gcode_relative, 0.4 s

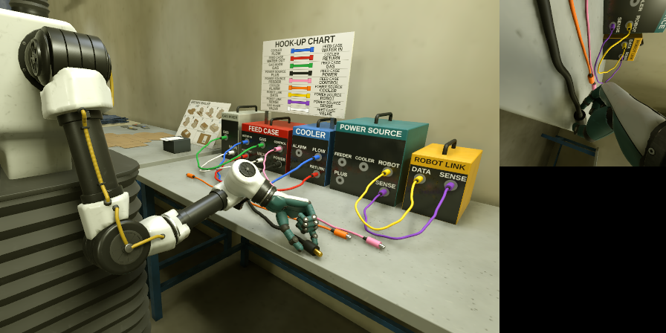R 399 -456 17, -18 -72 -67, 97 -25 0, 18, tips 15 23 125, 15 70 126, 6 44 74, -10 40 66, -21 40 60. Base. Camera -136 -771 377, 69 66 -28, 70 -72 3

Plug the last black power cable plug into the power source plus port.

G91 G1 X0.0 Y0.0 Z0.0 A0.0 B0.0 C0.0 S0.0
M100 (thumb) 0.8 16.7 -2.8
M100 (index) 2.0 -18.3 -3.6
M100 (little) -0.3 0.0 -1.1
